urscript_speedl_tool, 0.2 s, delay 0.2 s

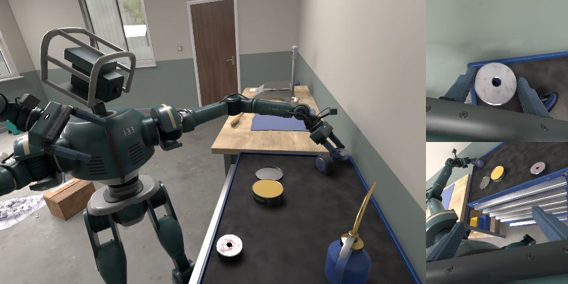R -327 211 539, 81 54 21, -4 41 -91, 110. L 456 456 809, 59 68 -44, -59 -1 -80, 68. Camera 509, -4 42 91, 100 9 0

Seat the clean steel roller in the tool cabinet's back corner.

speedl(in_tool([0.000, 0.000, 0.000, 0.00, 0.00, 0.00]), a=5) # right
rq_move(0) # right
speedl(in_tool([-0.009, -0.001, 0.021, 0.00, 0.00, 0.00]), a=5) # left
rq_move(121) # left
